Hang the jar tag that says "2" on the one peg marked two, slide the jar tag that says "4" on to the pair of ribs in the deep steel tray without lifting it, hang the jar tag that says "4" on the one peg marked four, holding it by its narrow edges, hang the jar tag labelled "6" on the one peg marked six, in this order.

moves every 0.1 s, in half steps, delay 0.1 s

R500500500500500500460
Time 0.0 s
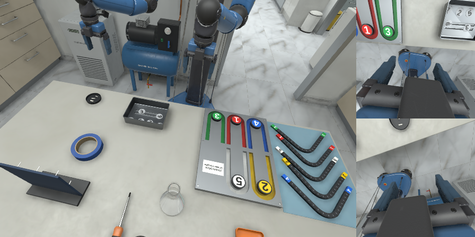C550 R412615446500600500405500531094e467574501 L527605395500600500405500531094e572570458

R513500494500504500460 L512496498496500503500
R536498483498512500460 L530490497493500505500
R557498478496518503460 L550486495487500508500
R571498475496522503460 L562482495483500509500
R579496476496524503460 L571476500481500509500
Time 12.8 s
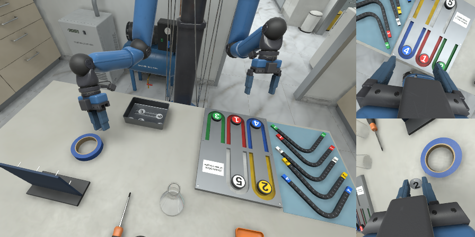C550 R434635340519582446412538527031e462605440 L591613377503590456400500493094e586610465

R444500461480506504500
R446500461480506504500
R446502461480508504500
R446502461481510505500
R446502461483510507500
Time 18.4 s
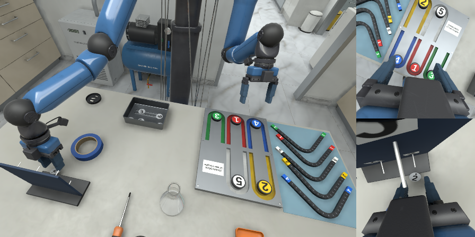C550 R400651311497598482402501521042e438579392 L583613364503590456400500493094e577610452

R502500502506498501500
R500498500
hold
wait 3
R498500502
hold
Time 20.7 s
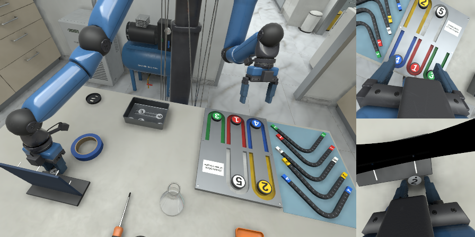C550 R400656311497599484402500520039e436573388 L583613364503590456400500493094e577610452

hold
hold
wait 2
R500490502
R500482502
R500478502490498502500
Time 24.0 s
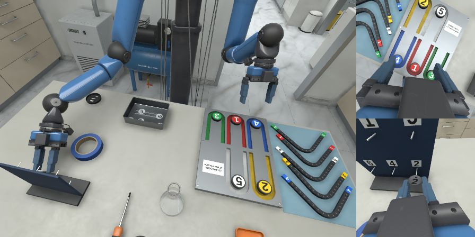C550 R396646303496552415400493501031e443599417 L583613364503590456400500493094e577610452

R498500488
R496500489
R496500491
R499500494
hold
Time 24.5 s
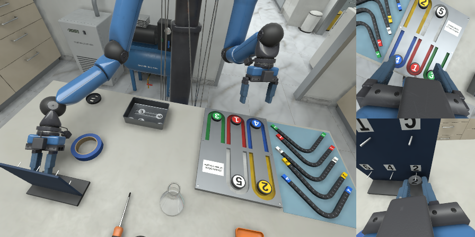C550 R395646300496552415400493501031e442597414 L583613364503590456400500493094e577610452

hold
hold
R500500500500500500509
hold
hold
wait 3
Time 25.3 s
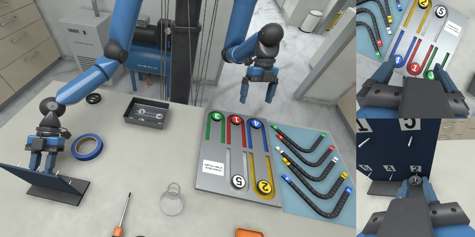C550 R395646300496552415400493501040e442597414 L583613364503590456400500493094e577610452

R501496506
R502492514
R502486524
R502478536
R503476538
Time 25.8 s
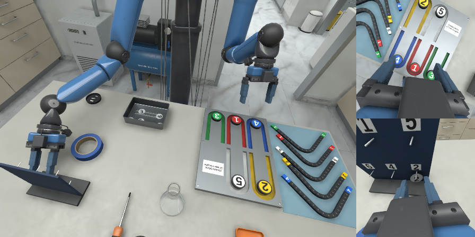C550 R396644304496552415400493501040e445600420 L583613364503590456400500493094e577610452

R501480530
R501488518
R501496508
hold
hold
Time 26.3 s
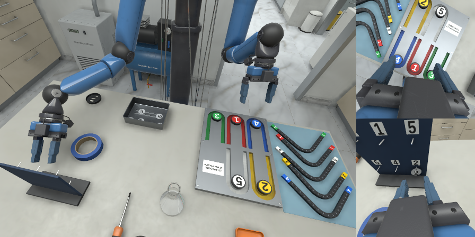C550 R396640310496552415400493501040e446603424 L583613364503590456400500493094e577610452

hold
R506496509502496502467
R514494522507490503500
R527490540509482506500
R542486555514472512500
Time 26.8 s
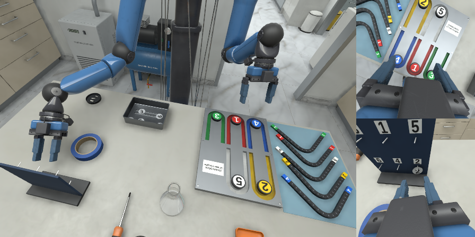C550 R398639313499555416401491495033e448604427 L583613364503590456400500493094e577610452

R559484569519464515500
R571484577521458517500
R577488578524458518500
R581492577526460518500
R584494574526460518500
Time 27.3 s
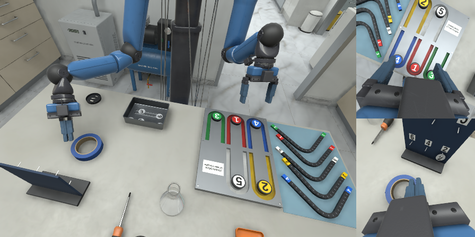C550 R416636333516571431411480459004e456608437 L583613364503590456400500493094e577610452

R586496572524460518500
R586500572524462518500
R588502572524464520500
R588504570524464520500
R590506569524466520500
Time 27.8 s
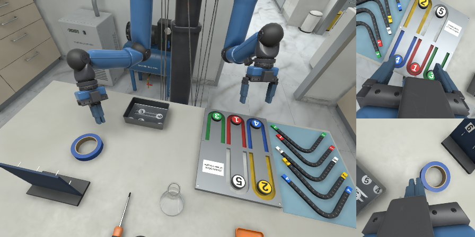C550 R439635354521587455435478427004e465610446 L583613364503590456400500493094e577610452

R590508569524468520500
R590510569524470520500
R587514568524472520500
R585518566522472520500
R576520560520476519500
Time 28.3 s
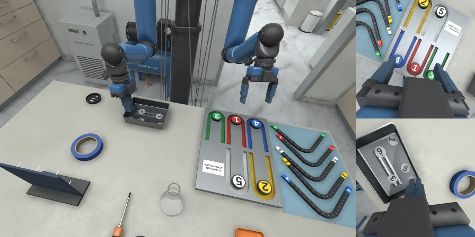C550 R462638373511597480463486408004e470611459 L583613364503590456400500493094e577610452

R564520552517482515500
R543514535512488510500
R524510522507492507500
R512506510
hold
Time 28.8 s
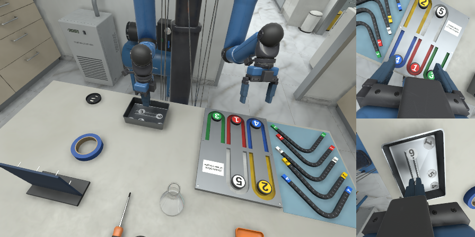C550 R475642384500600492476492403004e468610464 L583613364503590456400500493094e577610452

hold
R500508498504498499500
R500518498506496501500
R500530498508496501500
R500540498510498500500
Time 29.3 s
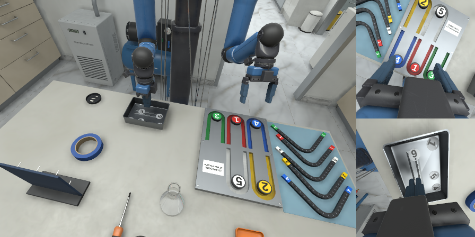C550 R475645384500600495478496402004e468610462 L583613364503590456400500493094e577610452

R500542500508500501500
R500538500
R500526500
R498516502
R492508503
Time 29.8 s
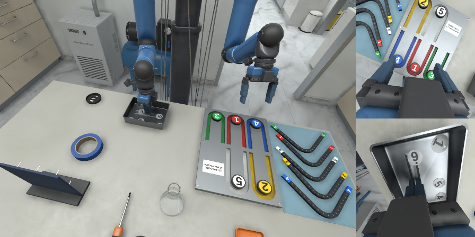C550 R475655383500600500479500402004e468610462 L583613364503590456400500493094e577610452

R486502502
R480500504
R479500506
R481498505
R484498503
